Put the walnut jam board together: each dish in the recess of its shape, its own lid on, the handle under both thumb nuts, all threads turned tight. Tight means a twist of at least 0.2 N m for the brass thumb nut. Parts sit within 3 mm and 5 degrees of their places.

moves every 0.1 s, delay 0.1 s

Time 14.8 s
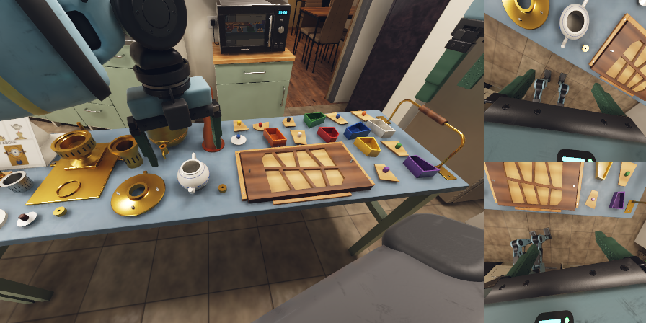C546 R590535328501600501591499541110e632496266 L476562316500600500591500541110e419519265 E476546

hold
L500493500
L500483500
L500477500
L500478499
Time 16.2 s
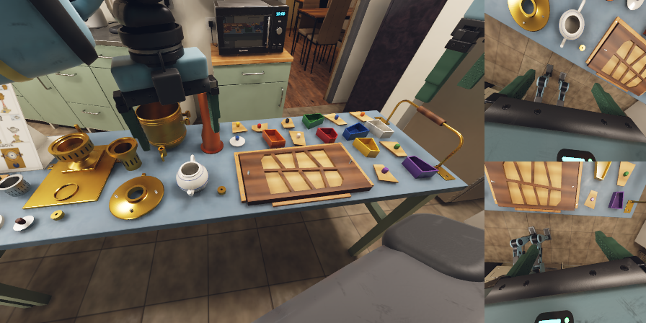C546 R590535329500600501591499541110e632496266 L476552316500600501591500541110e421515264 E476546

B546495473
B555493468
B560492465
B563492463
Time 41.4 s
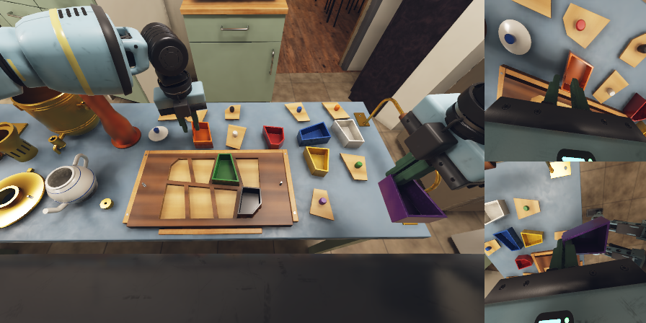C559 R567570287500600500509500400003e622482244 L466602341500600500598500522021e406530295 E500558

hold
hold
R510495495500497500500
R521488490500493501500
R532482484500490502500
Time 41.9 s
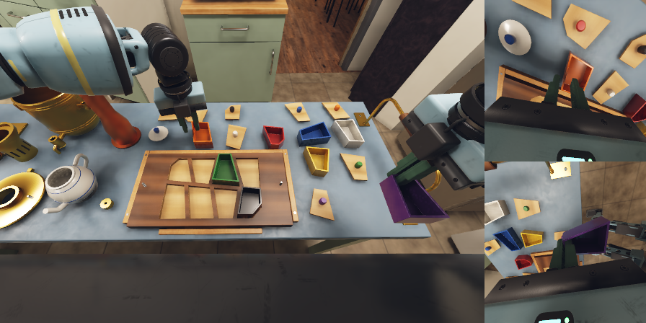C559 R568569286500600500511500401003e624483242 L466602341500600500597500522021e406530295 E500558

R539480480500488503500
R535482482501488504500
R528485485502489504500
R520489489502492503500e523560484
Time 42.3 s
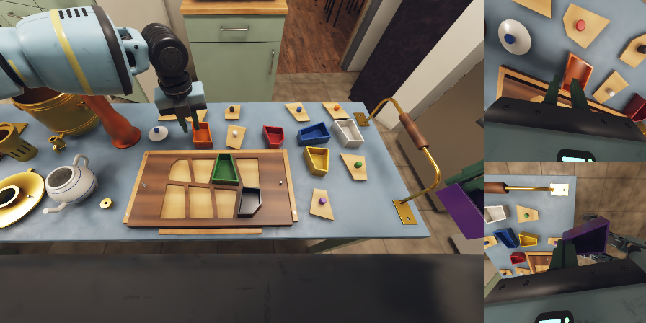C559 R583561279494600501526503404003e640502224 L466602341500600500597500522021e406530295 E500558

R514493492502494503500e517567501
R509495494502494502500e510575519
R507496496502495502500e502578531
R507498496502497502500e497557521
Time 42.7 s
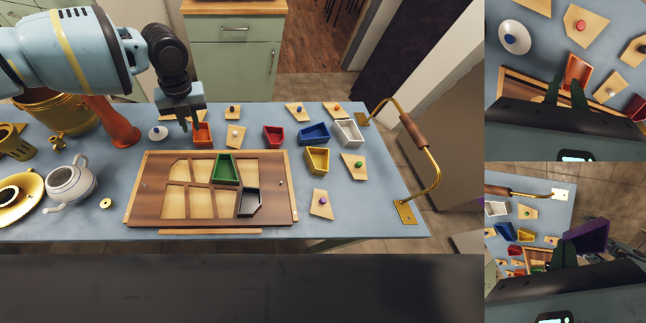C559 R589557275489599504536508407003e648532224 L466602341500600500597500522021e406530295 E500558

R507498496502496503500e497530504
R508496494503495504500e499517491
R508495494505494506500e499516485
R508495494508492508500e498522480
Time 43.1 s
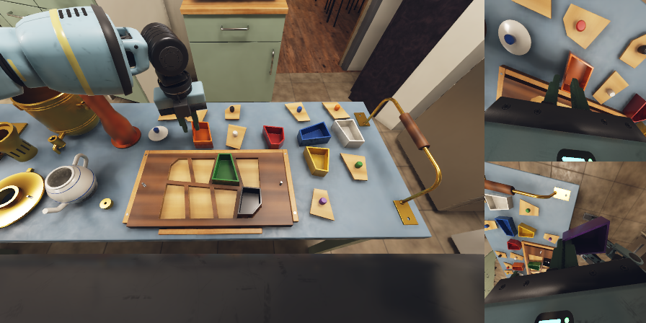C559 R593556273483598507542514410003e647549228 L466602341500600500597500522021e406530295 E500558

R507495493512490510500e495530479
R504496494514487512500e492535480
R499498495516485512500e489535481
R494501497516482511500e488531483
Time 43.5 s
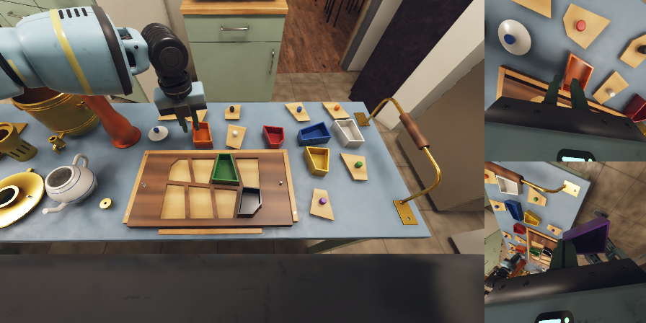C559 R595554271470594518550532419003e644562219 L466602341500600500597500522021e406530295 E500558

R489504499516479510500e487531489
R481507503516473508500e488526500
R474511506515468504500e491518508
R468514509513465501500
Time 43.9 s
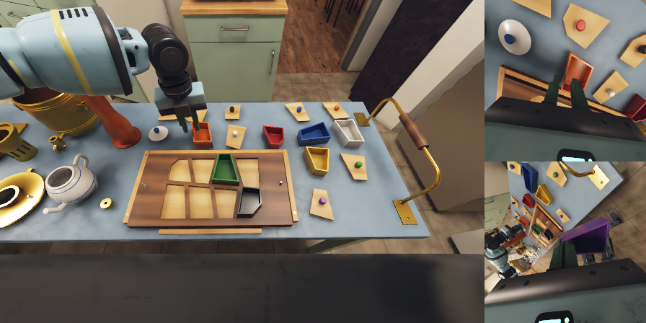C559 R592556270448581527563557447003e639575215 L466602341500600500597500522021e406530295 E500558

R464516510511464499500
R463515509510466499500
R463513508509469499500
R466510507508473500500
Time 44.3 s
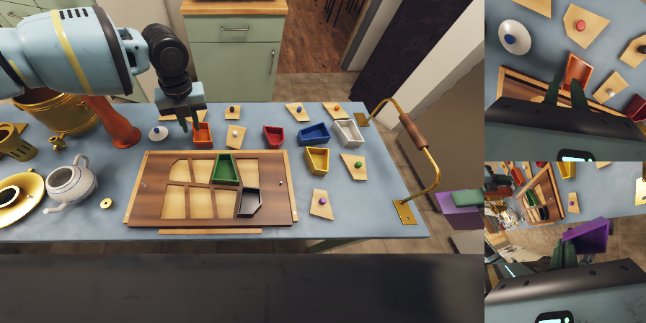C559 R575563274437577508578563502003e640573222 L466602341500600500597500522021e406530295 E500558

R469507505507478501500e507475523
R471506504506482501500e500490528
R471506504506483501500e490507537
R463507505508480501500e477524551
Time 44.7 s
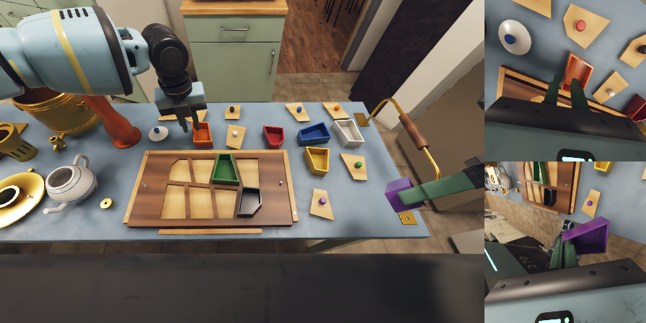C559 R562567277437577493571561535003e643564233 L466602341500600500597500522021e406530295 E500558

R454508505510477501500e466527561
R450509504512477499500e461520561
R449511503513477497500e455515559
R449513502514478494500
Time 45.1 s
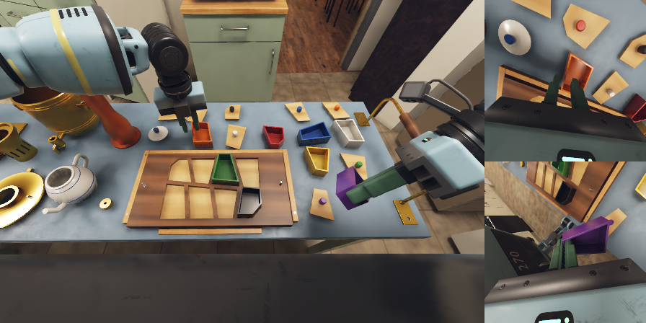C559 R543570279440579484555555563003e630573257 L466602341500600500597500522021e406530295 E500558

R451515502514480492500e450500552
R453517502514481490500e452487548
R454520502515481487500e451477546
R456522501514481485500e447471542
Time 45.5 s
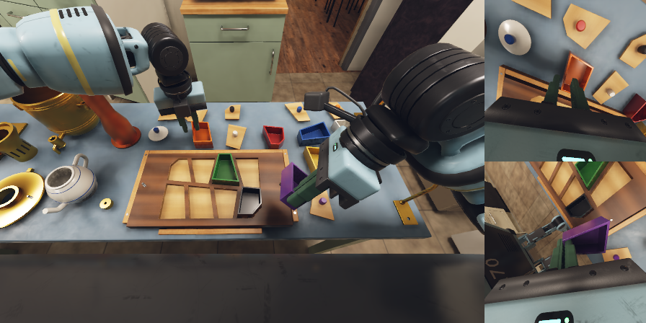C559 R521577280456588484535534587003e608573280 L466602341500600500597500522021e406530295 E500558

R457523501513481483500e444462539
R459523501512482482500e440459533
R462521501511483483500e439460524
R471516501508487486500e449472514
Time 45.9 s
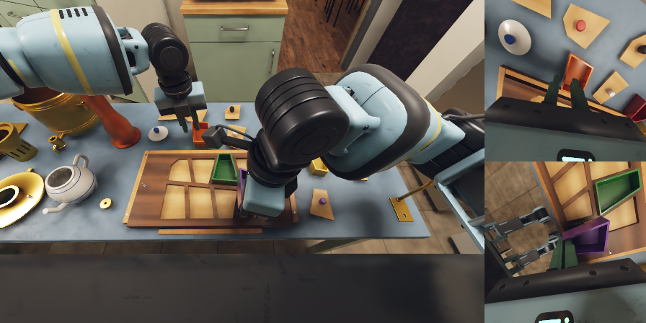C559 R502587281484598493513509599003e583558297 L466602341500600500597500522021e406530295 E500558

R481511502505491491500e463487505
R491506501502496495500e482496502
hold
R500500500
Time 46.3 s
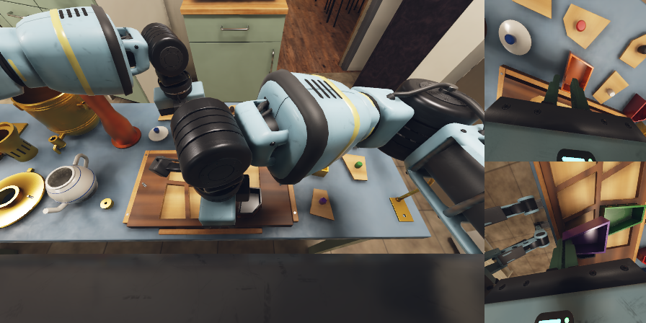C559 R493592281500600500499500600003e567550301 L466602341500600500597500522021e406530295 E500558

hold
hold
hold
Re503486502
Re503473503
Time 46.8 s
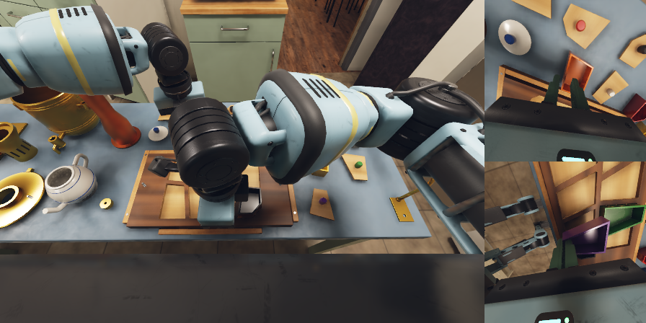C559 R493592281500600500500500600003e566550301 L466602341500600500597500522021e406530295 E500558

Re503467503
Re502466502
Re500466500 Le501497500
Re498466498
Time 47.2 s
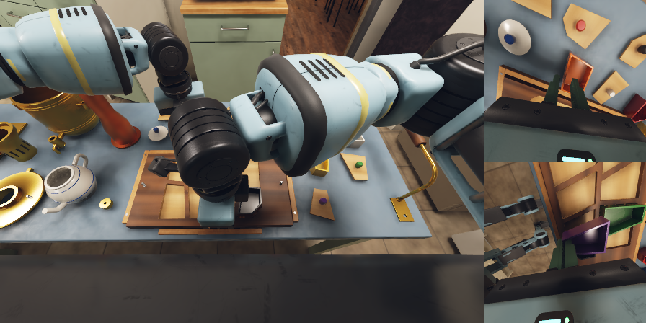C559 R493592281500600500499500600003e567537302 L466602341500600500597500522021e406530295 E500558

Re499472498
hold
R501500500
hold
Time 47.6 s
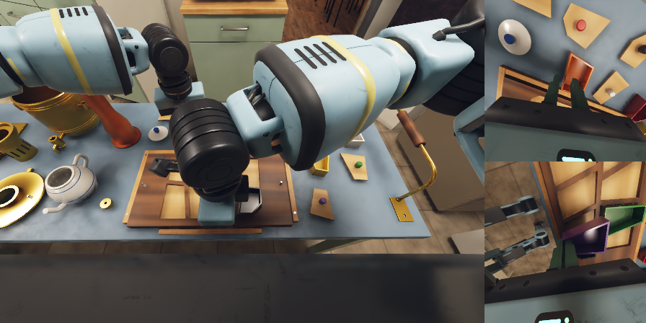C559 R493592281500600500499500600003e567527301 L466602341500600500597500522021e406530295 E500558

hold
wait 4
R499512500501500499500 L500505500
R498523500502500498500 L500510501
R498526500 L499512501
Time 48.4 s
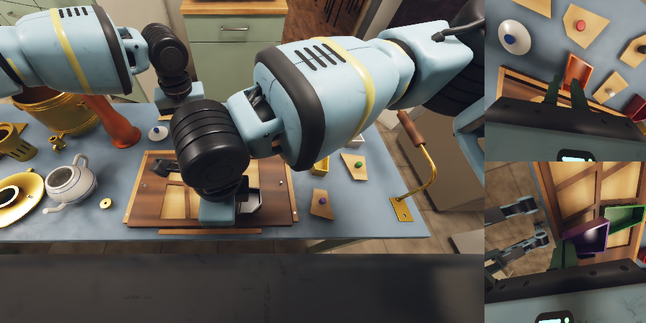C559 R493594281500600501499499600003e566528301 L466603341500600500597500522021e406530295 E500558

R498521501 L499512501
R498514501 L500512500
R498508501e497501500 L501510500
R499506501 L500507500
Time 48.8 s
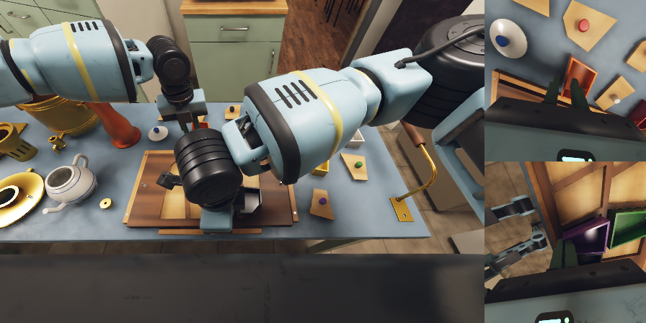C559 R492603282502600502499498600003e563533302 L465608341500600500597500522021e407533295 E500558

R500505500 L500505500
R501504499
hold
R500501500 L500500500
